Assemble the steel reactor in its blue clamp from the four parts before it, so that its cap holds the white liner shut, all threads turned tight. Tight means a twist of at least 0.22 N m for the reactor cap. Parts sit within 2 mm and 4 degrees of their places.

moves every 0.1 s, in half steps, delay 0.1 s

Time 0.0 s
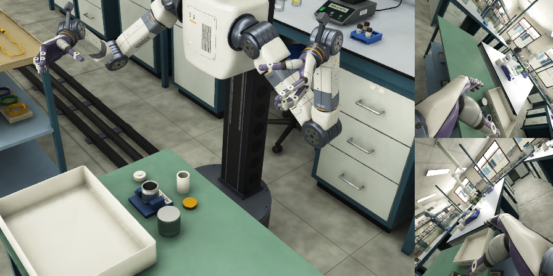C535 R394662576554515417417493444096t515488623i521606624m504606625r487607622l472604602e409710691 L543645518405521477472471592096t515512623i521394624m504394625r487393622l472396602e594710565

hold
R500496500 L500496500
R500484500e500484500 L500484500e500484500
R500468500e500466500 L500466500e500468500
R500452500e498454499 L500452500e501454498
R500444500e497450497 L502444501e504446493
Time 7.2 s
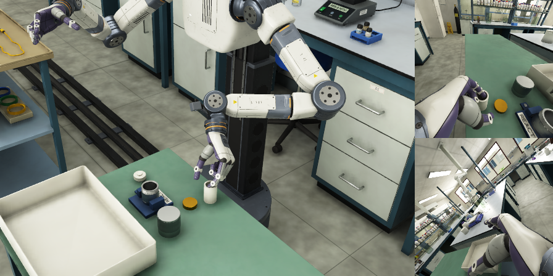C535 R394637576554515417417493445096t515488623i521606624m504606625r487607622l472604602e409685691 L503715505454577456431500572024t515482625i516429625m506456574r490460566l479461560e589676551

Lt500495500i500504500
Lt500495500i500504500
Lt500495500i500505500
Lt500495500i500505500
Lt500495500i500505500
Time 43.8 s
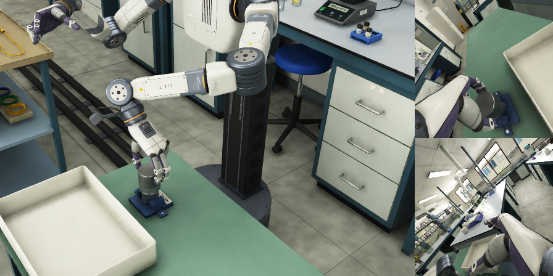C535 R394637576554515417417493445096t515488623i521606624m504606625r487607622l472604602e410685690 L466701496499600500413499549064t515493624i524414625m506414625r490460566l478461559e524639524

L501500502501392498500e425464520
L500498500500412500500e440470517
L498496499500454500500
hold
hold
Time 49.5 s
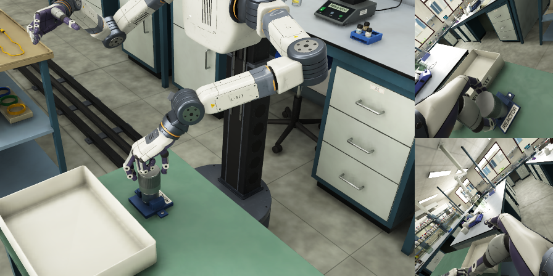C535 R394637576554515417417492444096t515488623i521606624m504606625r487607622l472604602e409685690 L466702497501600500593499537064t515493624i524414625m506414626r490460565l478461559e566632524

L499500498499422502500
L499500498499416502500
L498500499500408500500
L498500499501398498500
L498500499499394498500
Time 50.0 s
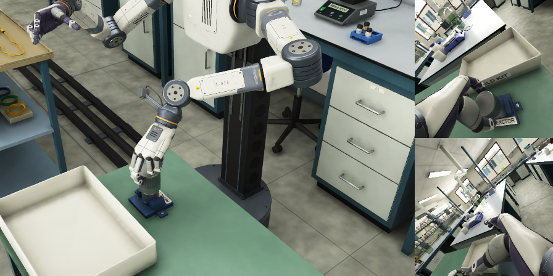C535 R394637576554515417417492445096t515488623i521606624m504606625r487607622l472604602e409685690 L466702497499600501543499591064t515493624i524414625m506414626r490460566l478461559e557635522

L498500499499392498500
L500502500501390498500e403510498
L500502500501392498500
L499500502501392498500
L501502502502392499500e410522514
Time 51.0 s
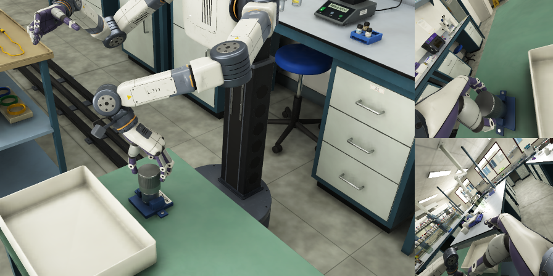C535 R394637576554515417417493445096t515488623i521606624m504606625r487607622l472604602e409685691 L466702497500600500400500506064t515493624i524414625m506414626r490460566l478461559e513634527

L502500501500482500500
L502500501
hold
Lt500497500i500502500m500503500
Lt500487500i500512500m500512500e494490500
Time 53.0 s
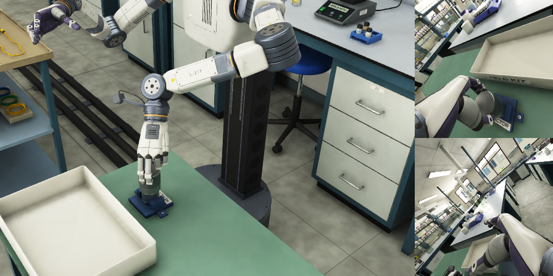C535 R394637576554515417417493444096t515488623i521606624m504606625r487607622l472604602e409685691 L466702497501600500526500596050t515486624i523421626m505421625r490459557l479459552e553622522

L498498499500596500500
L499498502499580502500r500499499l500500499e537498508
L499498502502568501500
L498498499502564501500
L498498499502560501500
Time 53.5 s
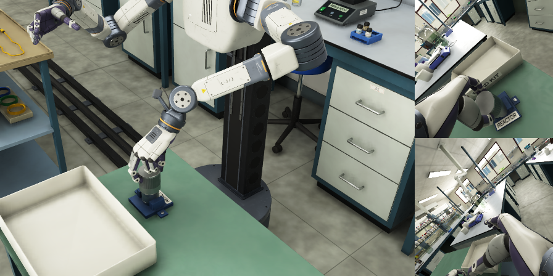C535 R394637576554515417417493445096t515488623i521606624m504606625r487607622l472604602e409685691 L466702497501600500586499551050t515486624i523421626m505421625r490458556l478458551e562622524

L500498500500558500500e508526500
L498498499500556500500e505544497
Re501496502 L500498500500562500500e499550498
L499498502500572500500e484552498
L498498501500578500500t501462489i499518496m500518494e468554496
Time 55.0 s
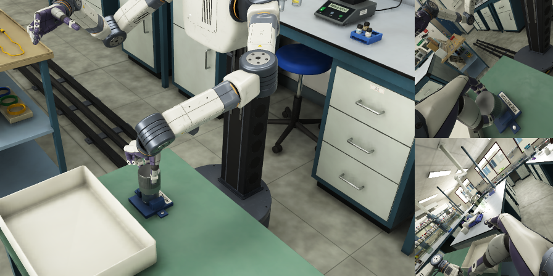C535 R394637576554515417417493444096t515488623i521606624m504606625r487607622l472604602e409685691 L466702496500600500545500411050t515486624i525421625m506421625r490457556l478458551e535641522

hold
L499494502
L499492502
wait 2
Lt501467492i498515498m501516496
L499494502499498502500t500486498i499506499m500507499
L499494502499494502500t500501500i500499500m500499500
L499496502500482500500t500503500i500497500m499498500
L499498502500448500500t500504500i500496500m500496500e557490494
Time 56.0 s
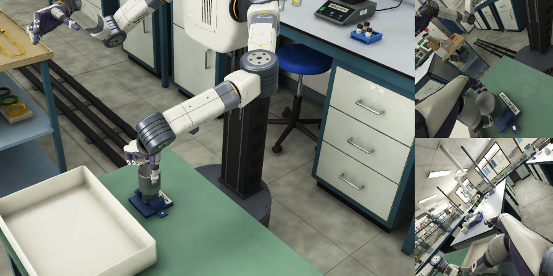C535 R394637576554515417417493444096t515488623i521606624m504606625r487607622l472604602e409685691 L466702497499600500548500412054t515488625i525420625m506420626r490457556l478458551e538641522

L502502501499414498500t500508500i500491500m500491500r500500503l500501503
L504502499500396500500t501506500i499496500m500495500r500501504
L504500501499396502500t500502500r500503504l501502506
L502502501499406502500t500498500m501501500r500502505e577478512
L499502502500418500500t500497500r500501505l500500503
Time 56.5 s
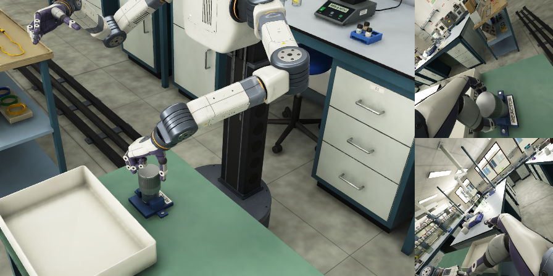C535 R395637576554515417417492444096t515488623i521606624m504606625r487607622l472604602e409685691 L466701496501600500596499472067t515495625i524414625m506413626r490460561l478460556e561636523

L499502502500426500500r500499503l500500502
L502502501500428500500r500500502l500500502
L502500501499432502500r500500502
L499502502499432502500
L500500500500428500500
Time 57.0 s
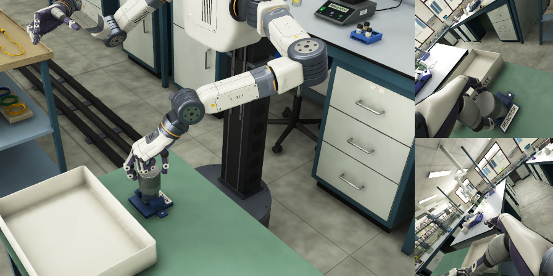C535 R394637576554515417417493444096t515488623i521606624m504606625r487607622l472604602e409685691 L466701497500600500593500537064t515493625i524414625m507414626r490460566l478460559e566633524

L498500499500424500500
L499500498500418500500
L498500499500406500500e447506488
L498500499498398499500
L498500499499394498500
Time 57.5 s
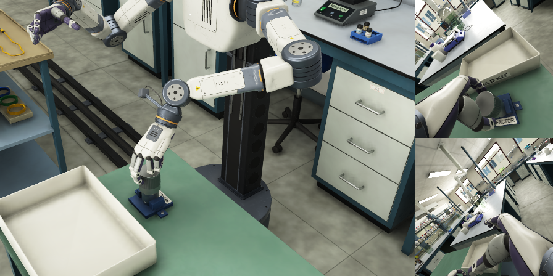C535 R394637576554515417417492445096t515488623i521606624m504606625r487607622l472604602e409685691 L466702497499600501542500591064t515493625i524414625m507414626r490460566l478460559e557635522

L500500500501392498500e405508492
L500500500501392498500
L500500500501392498500
L500502500501390498500e407516509
L501502502503392497500
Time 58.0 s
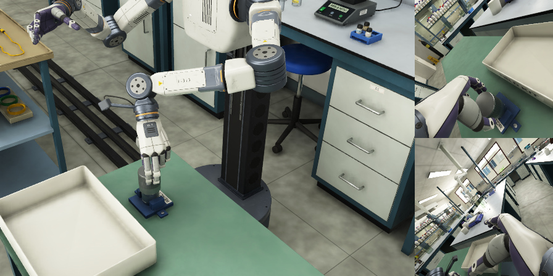C535 R394637576554515417417493445096t515488623i521606624m504606625r487607622l472604602e409685691 L466701496499600500449500586064t515493625i524414625m507414626r490460566l478460559e533638522

L499502502503392497500e413496517
L501504502502392499500e415474517
L500498500501392498500e422460521
L499496502501406498500e437472521
L498496499500446500500
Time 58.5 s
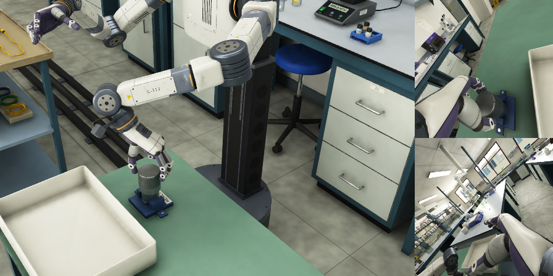C535 R394637576554515417417493445096t515488623i521606624m504606625r487607622l472604602e409685691 L466702497500600500400500506064t515493625i524414625m507414626r490460566l478460559e513633527

hold
hold
hold
hold
hold
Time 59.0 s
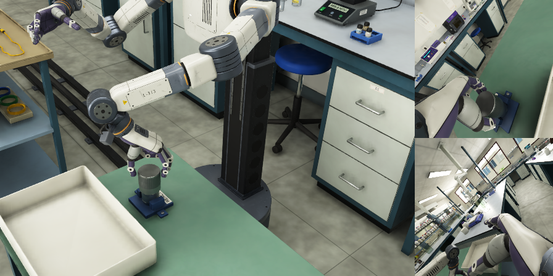C535 R394637576554515417417493445096t515488623i521606624m504606625r487607622l472604602e409685691 L466701497500600500400500491064t515493625i524414625m507414626r490460566l478460559e512633528

L500502500
L500504500
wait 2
Li500501500m500502500
Lt500489500i500512500m500512500
Lm500512500
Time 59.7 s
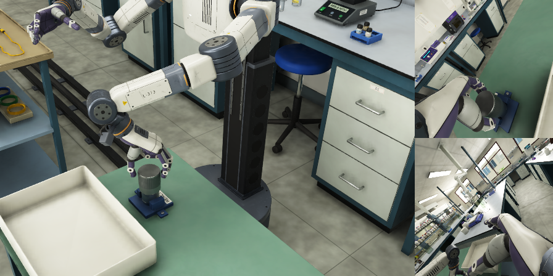C535 R394637576554515417417493445096t515488623i521606624m504606625r487607622l472604602e409685691 L466702497500600500400500491064t515493625i524414625m507414626r490460566l478460559e512634528

L501500498500502500500t500489500i500506500m500503500
L498500499500510500500t500495499i499502499m500504498
Re501500498 L498500499500546500500t501480497i499509499m499511497r500500497l501500498e519480492
L499500498500584500500t502467492i498517497m499518494
L501498498499604502500t503465491i498520497m500520494r500500497l501500497
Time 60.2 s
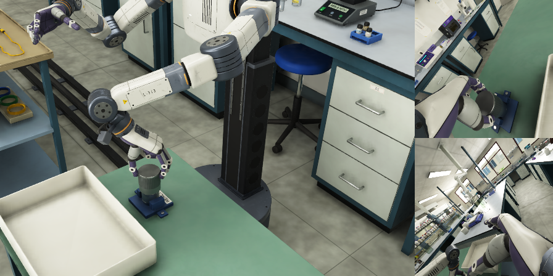C535 R394637576554515417417493444096t515488623i521606624m504606625r487607622l472604602e409685691 L466702497500600500401500514051t515486624i524420625m506420626r490460565l479460558e516630526

L500498500499608502500t503464490i498521496m500522494r500500497e563468481
L498498499500608500500r500500497l500500498
L498498499500608500500t503463489m500520494r500500497l500500498e576472487
L498498499500606500500i499520496r500500497l500499498
L498498499500606500500
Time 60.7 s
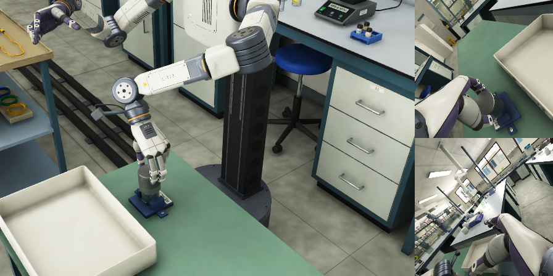C535 R394637576554515417417493444096t515488623i521606624m504606625r487607622l472604602e409685691 L466702497500600500456500590050t515486624i523421625m505421625r490460560l479460555e535624522

L498498499499608502500r500499497l500499498e596490498
L498498499501608502500
L498498499502608501500
L498498499500604500500r500499499l500499498e578502510
L498498499499590502500
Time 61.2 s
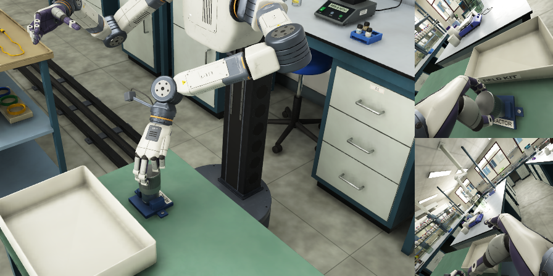C535 R394637576554515417417493444096t515488623i521606624m504606625r487607622l472604602e409685691 L466702497501600500550499587050t514486624i524422625m506421625r490459557l478459552e558623523

L499498502501576502500
L499498502502568501500r499498499
L498498501500564500500
L498498501500560500500
L500498500500558500500e502530499
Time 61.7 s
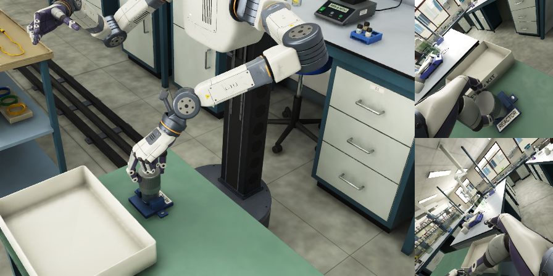C535 R394637576554515417417493444096t515488623i521606624m504606625r487607622l472604602e410685691 L466702496500600500593500538050t514486624i524422625m506422625r490457556l478458550e563623523

L500498500500560500500e502544499
Re499504498 L500496500500568500500e492550498
L498496501500574500500e476552496
L499496502500580500500
L499496502500594500500
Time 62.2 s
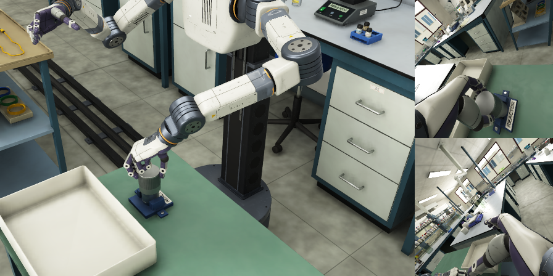C535 R394637576554515417417493445096t515488623i521606624m504606625r487607622l472604602e409686690 L466702496500600500598500480050t516486624i524422625m506422625r490457556l478458550e559636523

L499498502500604500500
L500496500500610500500
L499496502501596498500
L499496502501556498500
hold
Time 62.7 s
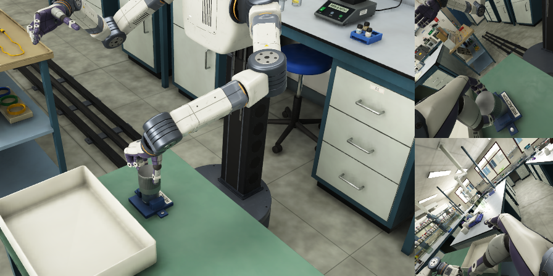C535 R394637576554515417417493445096t515488623i521606624m504606625r487607622l472604602e409686690 L466702496500600500549500413050t516486624i525422625m506422625r490457556l478458550e536641522

L502496501498504499500
hold
Lt501466491i497518497m500517496
L500496500501500498500t500484498i499508499m500508499
Lt500501500i500499500m500499500
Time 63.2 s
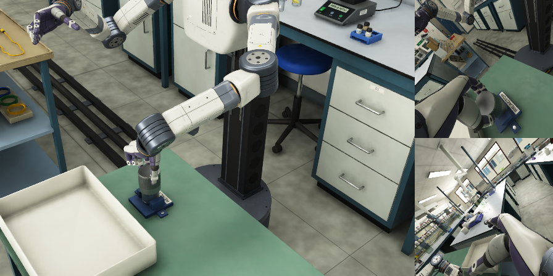C535 R394637576554515417417493445096t515488623i521606624m504606625r487607622l472604602e409686690 L466702496500600500545500411050t516486624i524421625m506421626r490457556l478458550e535641522

L500498500500496500500t500503500i501498500m500498500
L500500500500488500500t500504500i500496500m500496500
L502500501500460500500t500508500i500492500m500492500r500501502l500501501e550492499
L502502501498424499500t500506500i499493500m500494500r500502506l501502505
L504502499500400500500t499502500i499498500m500498500r500501504l500502504
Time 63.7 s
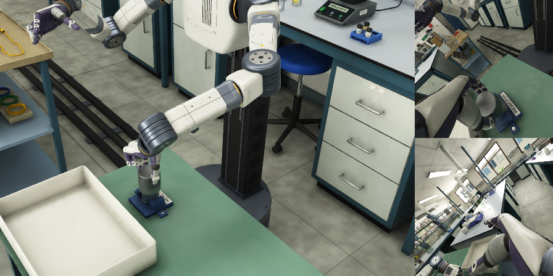C535 R394637576554515417417493445096t515488623i521606624m504606625r487607622l472604602e409685691 L466702496500600500562500422065t516494625i525414625m506414626r490458557l478459551e545639522

L502502501500392500500t499498500r500503504l501501506e603482508
L499498502499402502500r500502504e580470509
L499500502499416502500l501501504
L499502502499424502500t500499500l500500502
L500502500499430502500r500499502l500500501e528474505
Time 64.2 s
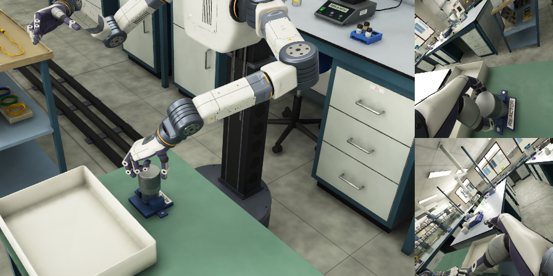C535 R394637576554515417417493444096t515488623i521606624m504606625r487607622l472604602e409685691 L466702496501600500600499495065t515493625i524414625m506414626r490461564l479461559e563634524

L499500502499434502500
L499498502500434500500
L499500502500432500500e497490497
L500500500500430500500
L499500498500428500500
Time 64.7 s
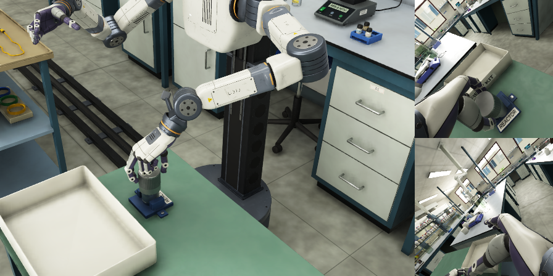C535 R394637576554515417417493445096t515488623i521606624m504606625r487607622l472604602e409685691 L466702497501600500584499554064t515493625i524414625m506414626r490460566l479461559e564630524

L499500498500418500500
L499500498500406500500e443500487
L498500499500396500500
L498500499498392499500
L500500500501392498500e406508494
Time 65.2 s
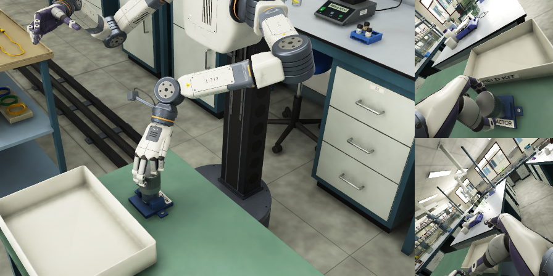C535 R394637576554515417417493445096t515488623i521606624m504606625r487607622l472604602e409685690 L466702496499600500518500598064t515493625i524414625m506414626r490460566l479461559e550631521

L500502500501392498500
L500500500501392498500
L499500502501392498500e406516511
L499502502502392499500
L499502502502392499500
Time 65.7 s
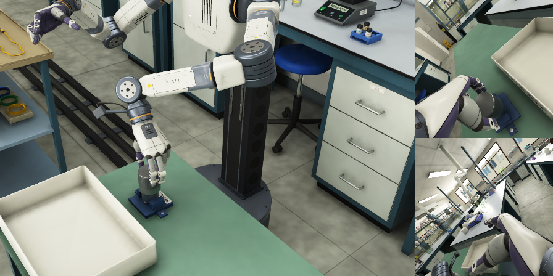C535 R394637576554515417417493445096t515488623i521606624m504606625r487607622l472604602e409685690 L466702496499600499436500577064t515493625i524414625m506414626r490460566l479461559e531634522

L501504504502394499500e425512520
L501502502502394499500e430486521
L500498500500416500500e446478517
L500496500500456500500
hold
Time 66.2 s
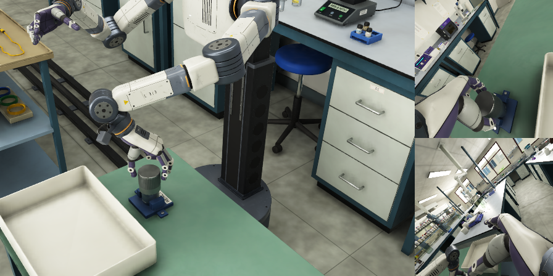C535 R394637576554515417417493445096t515488623i521606624m504606625r487607622l472604602e409685691 L466702496500600500400500492064t515493625i524414625m506414626r490460566l479461559e512634528

hold
hold
L498502499500502500500t500495500i500506500m500506500
L498500499t500489500i500512500m500512500e496490501
L500500500500502500500t500489500i500512500m500512500e494486500
